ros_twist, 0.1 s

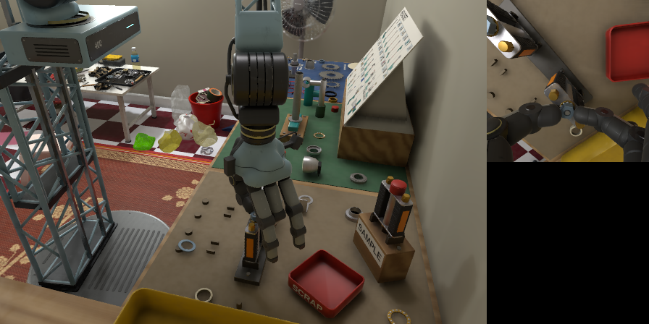R 596 -369 884, 0 0 -100, 63 -78 0, 14, tips 0 -20 157, 30 96 175, 0 17 160, -30 95 175. Base. Camera 634 -916 1359, -10 84 -54, 99 12 0

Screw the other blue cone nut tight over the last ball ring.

twist: {linear: {x: 0.010, y: 0.011, z: -0.003}, angular: {x: 0.00, y: 0.00, z: 1.37}}
gripper: {position: 0.016}
thumb: {thumb_x: 0.000, thumb_y: -0.014, thumb_z: -0.003}
index: {index_x: 0.000, index_y: 0.000, index_z: 0.000}
middle: {middle_x: 0.000, middle_y: 0.000, middle_z: 0.000}
ring: {ring_x: 0.000, ring_y: 0.000, ring_z: 0.000}
cmd_vel: {linear: {x: 0.000, y: 0.000}, angular: {z: 0.00}}
